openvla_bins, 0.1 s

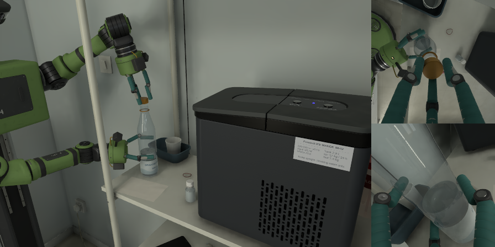R -119 97 1009, 99 -2 11, 11 36 -93, 81. L -140 -83 924, 26 88 40, 95 -30 4, 33. Camera 530, -4 -93 -35

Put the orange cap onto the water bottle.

128 128 128 128 128 128 192 128 130 129 128 128 127 72
